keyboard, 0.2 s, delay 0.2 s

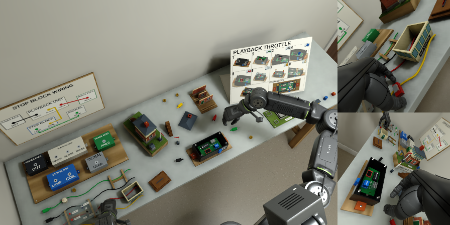R 297 1256 645, 2 100 0, -99 2 -15, 8, tips 13 25 104, 13 54 105, 5 36 63, -8 34 56, -17 33 50. L -212 1391 289, 0 100 -1, 17 -1 -99, 23, tips 13 -15 105, 13 -64 106, 6 -37 63, -9 -34 55, -18 -32 50. Base. Camera 2256, 2 87 49, 100 -2 0

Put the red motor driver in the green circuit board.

L> x9 thumb 0 -6 0 index 0 6 0
